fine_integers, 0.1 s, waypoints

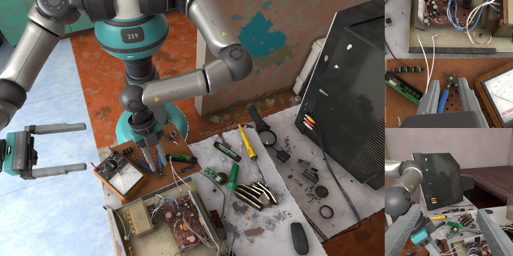R 457 -144 1020, 4 100 -7, 99 -5 -13, 80. L 420 7 787, 38 13 -92, 31 -95 0, 26. Camera 780 19 1535, -52 13 -84, 22 98 1
45743,-14449,101984,-13501,-11355,-11057,8000,42033,718,78669,-29716,-4741,-6243,2643

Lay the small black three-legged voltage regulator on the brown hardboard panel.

45745,-14437,101977,-13504,-11356,-11055,8000,44741,6082,80542,-29091,-5919,-6538,1414
